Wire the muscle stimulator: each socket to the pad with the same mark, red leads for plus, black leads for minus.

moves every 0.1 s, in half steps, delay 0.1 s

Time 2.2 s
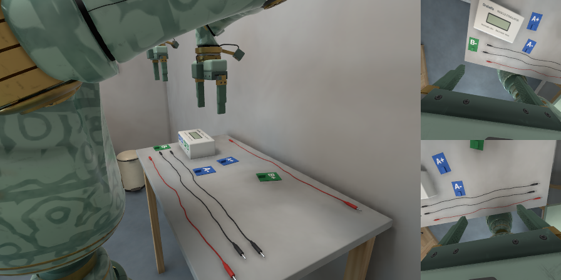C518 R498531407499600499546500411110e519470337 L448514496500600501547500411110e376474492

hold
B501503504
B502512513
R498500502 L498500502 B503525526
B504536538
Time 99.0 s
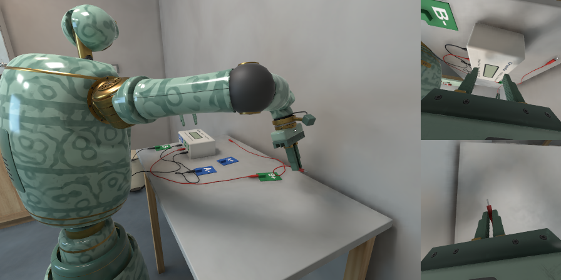C518 R561577407525594476430501429009e517510355 L472572529523574437594500534055e389528546

R408464561500476500500
R408474561500476502500
R406484563500476502500
R404496563500476502500
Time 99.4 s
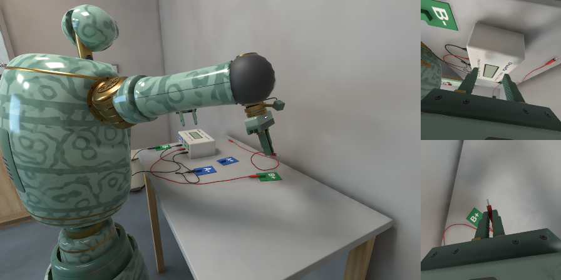C518 R543569419529594480443500418009e517507358 L472572529523574437594500534055e389528546

R404504563500476502500
R404508563500476502500
R402510565502476502500
R402512565502476500500
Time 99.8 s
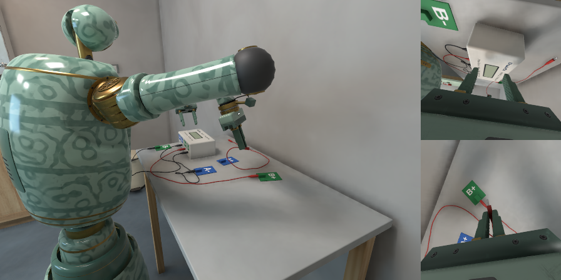C518 R523570432531594485458499409009e520503370 L472572529523574437594500534055e389528546

R404512565500476502500e505486600
R404512565500476502500
R402512565500478502500
R402512563500478502500
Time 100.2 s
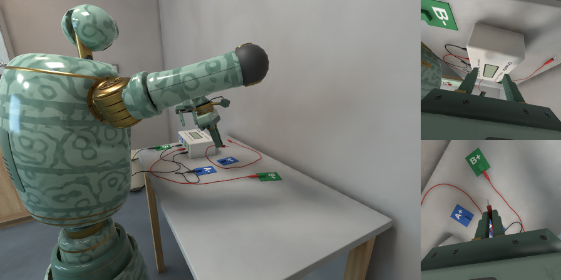C518 R506572443533594490472500404009e521500390 L472572529523574437594500534055e389528545

R402512565500476502500
R404510565502476502500
R404512567502476502500
R410514573500476502500
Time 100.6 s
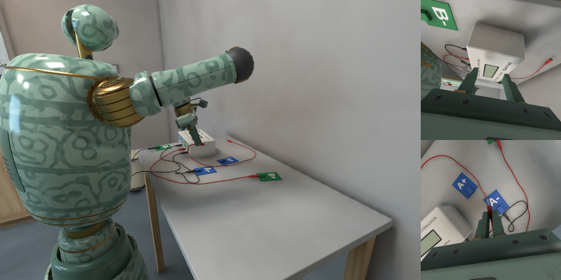C518 R484574458534594496490500401009e517501414 L472572529523574437594500534055e389528545

R416516581500476500500
R427518590502476500500
R437522598502474502500
R445524602500474502500e444528570
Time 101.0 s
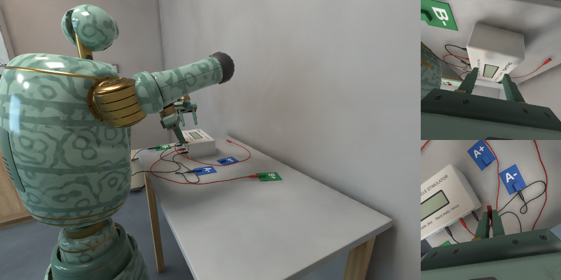C518 R469577472535594501505499400009e505503434 L472572529523574437594500534055e389528545

R447524604500476502500
R447522604502476500500
R447522602502476500500
R453520589502478500500
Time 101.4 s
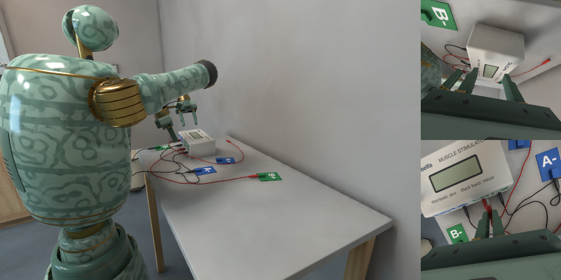C518 R456582495533594507524499403009e492508448 L472572529523574437594500534055e389528546

R462516573502484502500e451530533
R477508545502490502500e476530517
R490502516e492516506
R496500502502498500500
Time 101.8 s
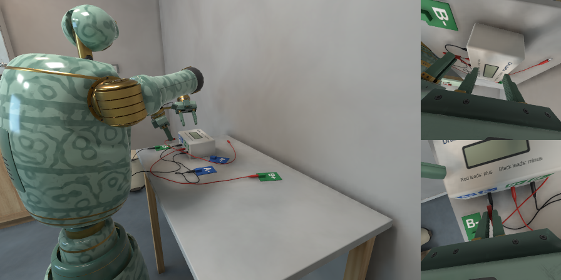C518 R449586510532594511535499406009e482513456 L472572529523574437594500534055e389528546

hold
hold
hold
hold
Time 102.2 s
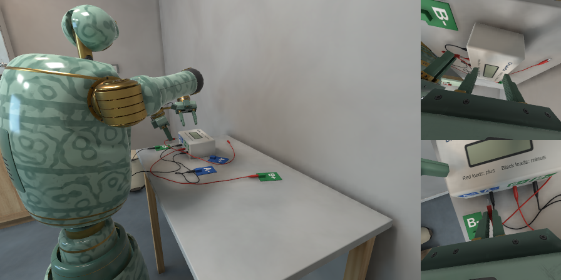C518 R448586510532594512535500406009e482513456 L472572529523574437594500534055e389528546

hold
hold
R493514518 L500514492
R487528538 L502526486500498500500
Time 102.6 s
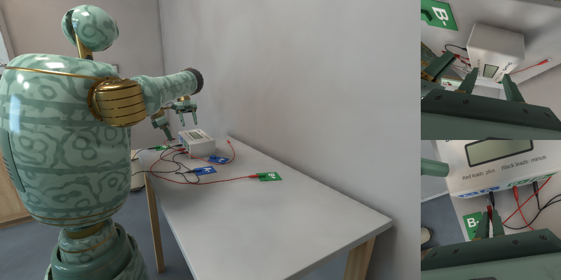C518 R448586510532594512535500406009e482513456 L472572529523574437594500534055e389528546

R487534546 L502532484
R491530542 L502528488500498500500
R503522526 L500524492
R512514514502500500500 L500520496
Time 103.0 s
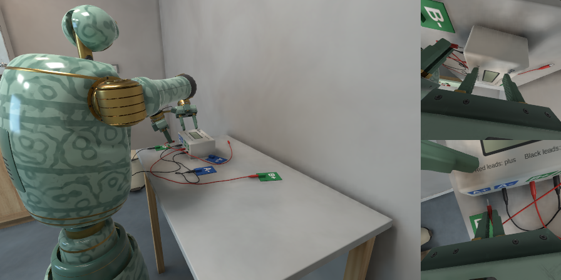C518 R446592518532594511535499406009e474519460 L473578526523574437594500535055e389532545

R516508508 L498514500
R516502506
R516500506 L500514500502500500503
R516498506
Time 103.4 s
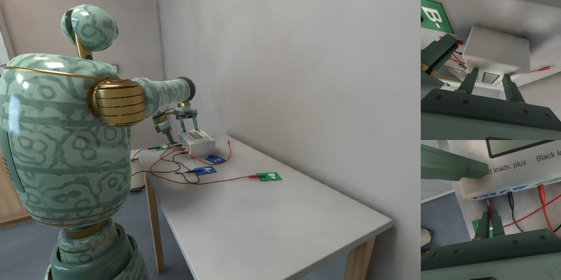C518 R449594520532594512535500406009e475521459 L473579526523574437594500535055e389533545

R512500504
L498514498502500500500
hold
hold
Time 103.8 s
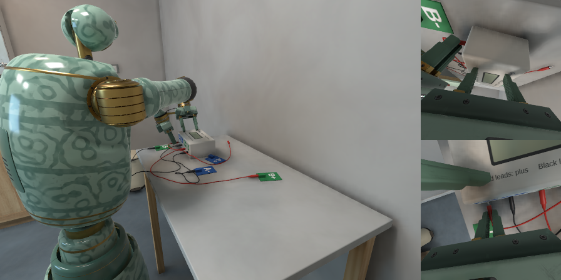C518 R450594521531594512536500407009e475521459 L473579526523574437594500535057e390533545

hold
hold
R510500502500502498500 L496514498
R514500506
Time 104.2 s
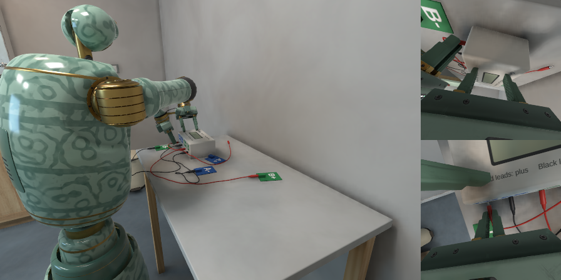C518 R451594521531594512536500407009e475521459 L473579526524574437594500535057e389533545

R518498505502502496500 L494514496
R520500507
R524500507502500494500 L494516496
R524498507 L494516496
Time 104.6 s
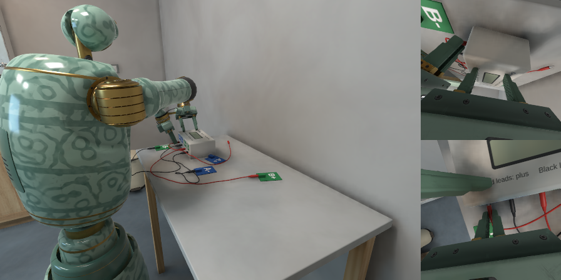C518 R452594522532594512535500406009e476521459 L473578526524574437594500535057e389533545

R520498507
hold
R520500507
hold
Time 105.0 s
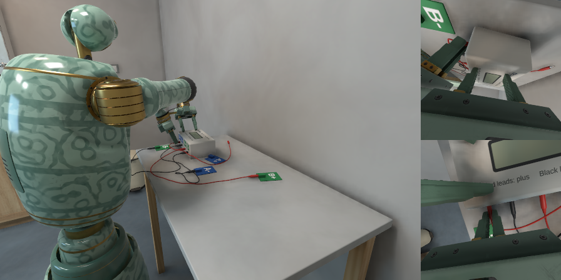C518 R453594522532594512536500407009e476521459 L472578526524574437594500535057e388533545

R518500505
R508500504502502498500
R498500500500502500500 L498516500
R496500498
R496500498
hold
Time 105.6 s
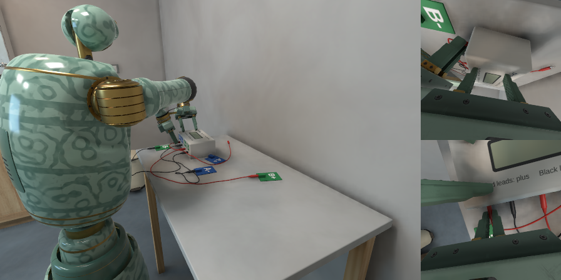C518 R453594522532594512535500406009e475521459 L472579526524574436594500535057e388533545

hold
R496500498500500502513
hold
hold
hold
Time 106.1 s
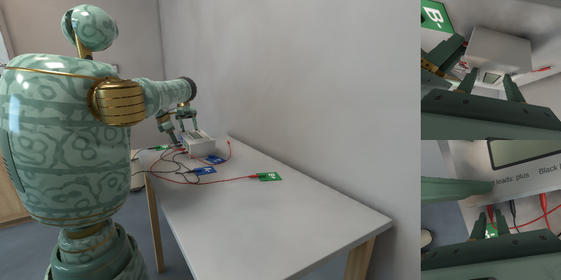C518 R452594522532594512535500406022e476521459 L472579526524574436594500535057e388533545

R500494500 L498502502
R498484498 L498482504
R492464494 L497466520506500502497
R484442484 L489462544512500504500
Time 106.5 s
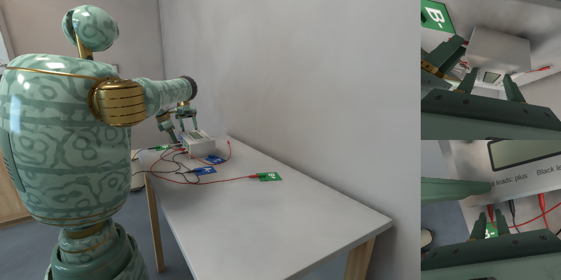C518 R452592522532594512535500406022e476520459 L472576527523574437594500535058e388532546

R493436464498500502500 L490486558524500509494
R518448439498498506500e561464466 L498512560540498515500
R540460421496498508505e585474449 L506530556551498521494
R549462412494496510500 L510534556557500522500
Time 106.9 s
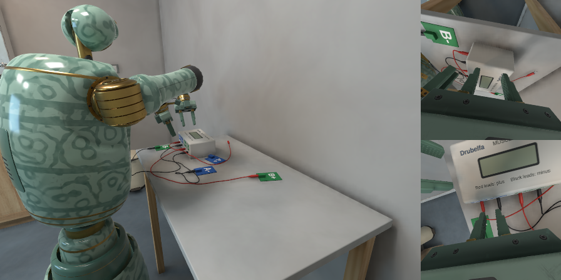C518 R451582515530595512536500407022e482511455 L470575537519585450593500536048e390525546

R547462413494496510507 L508534558557500522493
R547460415494496510500 L506530560557498520500
R547468413494496510503 L506528560555498520494
R549480410494496510500 L508526560555498520500
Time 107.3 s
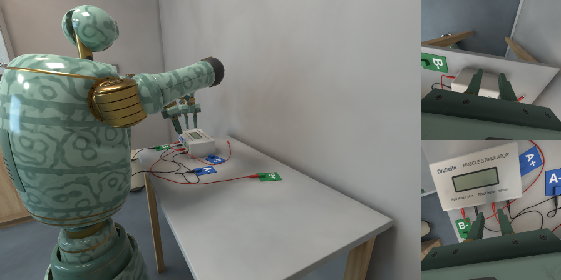C518 R463572495522597510539501408033e500505442 L472582551503600492593500537029e399519542

R546496419494498508500 L508526556553500520495
R538510433496498506500 L508524552551500521500
R525514455496498504500 L505516538538500515500
R511508478 L503506518
